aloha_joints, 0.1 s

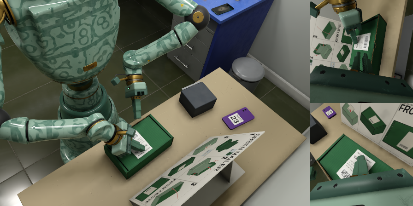R joints 50 30 -76 94 52 -45 27, 499 -16 883, 43 56 -70, 79 -61 0, 0. L joints 77 29 -130 124 139 82 -167, 394 45 917, 73 -43 -53, -58 2 -81, 9. Torso joints 398. Base. Camera 820 -301 1761, -41 42 -81, 63 77 8
[1.352, 0.499, -2.270, 2.158, 2.431, 1.430, -2.920, 0.08, 0.866, 0.517, -1.325, 1.637, 0.911, -0.780, 0.469, 0.00, 0.398, 0.000, 0.000, 0.000]

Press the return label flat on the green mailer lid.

[1.499, 0.738, -2.358, 2.236, 2.422, 1.053, -2.814, 0.08, 0.868, 0.521, -1.326, 1.646, 0.918, -0.797, 0.478, 0.00, 0.398, 0.000, 0.000, 0.000]
